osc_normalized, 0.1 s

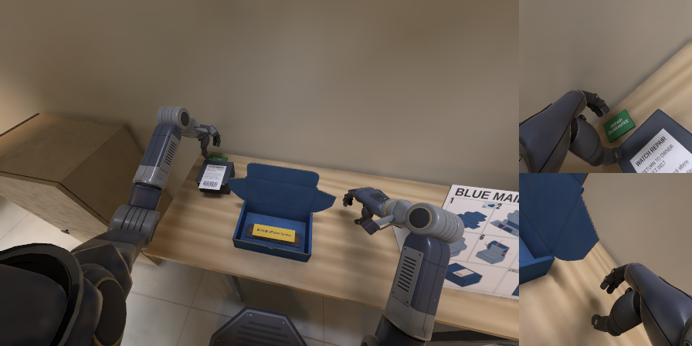R 468 -225 88, 13 5 -99, 91 38 14, 45, tips 15 17 125, 23 77 125, 6 77 125, -10 40 66, -22 39 60. L 652 297 108, -1 0 -100, -99 17 1, 64, tips 15 -7 124, 24 -86 125, 6 -86 125, -10 -40 66, -21 -39 60. Base. Camera 111 13 630, 65 11 -75, 16 -99 0

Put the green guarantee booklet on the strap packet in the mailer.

[0.000, 0.000, 0.000, 0.000, 0.000, 0.000, 0.07, 0.000, 0.000, 0.000, 0.000, 0.000, 0.000, 0.000, 0.000, 0.000, 0.000, 0.000, 0.000, 0.000, 0.000, 0.000, 0.058, 0.001, -0.031, 0.000, 0.000, 0.000, -0.33, 0.000, 0.000, 0.000, 0.000, 0.000, 0.000, 0.000, 0.000, 0.000, 0.000, 0.000, 0.000, 0.000, 0.000, 0.000, 0.000, 0.000, 0.000]
